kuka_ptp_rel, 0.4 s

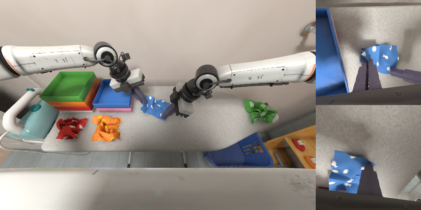R joints 97 37 -113 115 -85 45 -18, 391 -32 900, 0 44 -90, -100 -1 0, 0. L joints 92 38 -100 101 -80 62 -121, 459 70 926, 0 -36 -93, 0 -93 36, 3. Torso joints 387. Base. Head 0 55. Camera 142 0 1345, 57 0 -82, 0 -100 0

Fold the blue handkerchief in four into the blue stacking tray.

R: PTP_REL {A1 -0.41, A2 -0.47, A3 -0.14, A4 -0.32, A5 -0.46, A6 -0.31, A7 0.30}
R: GRIP(0.2)
L: PTP_REL {A1 -0.03, A2 0.00, A3 0.01, A4 -0.08, A5 0.04, A6 0.01, A7 -0.08}
L: GRIP(0.2)
